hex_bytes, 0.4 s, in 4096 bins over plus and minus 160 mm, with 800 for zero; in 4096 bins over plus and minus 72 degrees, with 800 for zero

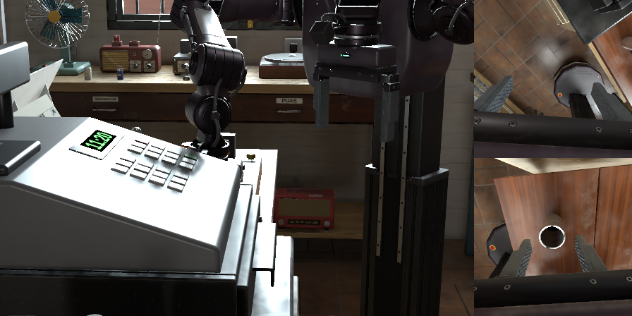R -48 465 1278, 1 100 0, -100 1 7, 60. L 170 247 1112, 0 100 0, -69 0 72, 110. Base. Camera 561, 0 26 97, 100 0 0

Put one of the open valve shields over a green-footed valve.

8127F795480080080073F8017FA802800800800000800800800
